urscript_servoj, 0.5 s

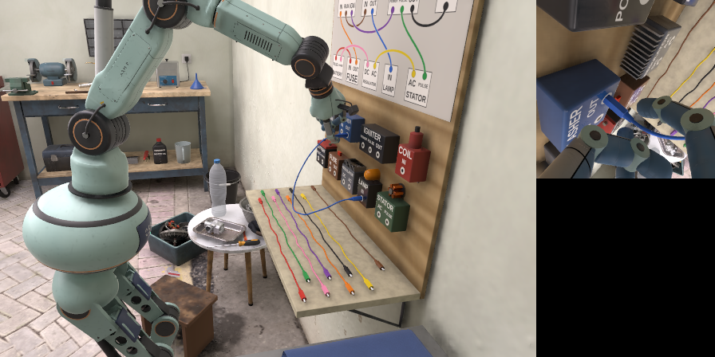R joints 13 23 85 -140 -51 -38, 620 -25 275, 43 38 -82, -89 4 -45, 31, tips 0 29 102, 19 10 146, -18 10 147. Torso joints 280. Base. Camera 329 -1035 547, 9 92 -37, 100 -9 1
servoj([0.2345, 0.3930, 1.4772, -2.4507, -0.8853, -0.6614])
rq_move(199)
set_thumb([0.000, 0.029, 0.102])
set_index([0.019, 0.010, 0.146])
set_middle([-0.018, 0.010, 0.147])
set_torso([0.280])
set_base([0.000, 0.000, 0.0000])

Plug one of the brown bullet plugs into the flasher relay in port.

servoj([0.3651, 0.2505, 1.7469, -2.3256, -0.6888, -0.7240])
set_thumb([0.000, 0.028, 0.102])
set_index([0.018, 0.010, 0.146])
set_base([0.000, 0.000, 0.0001])
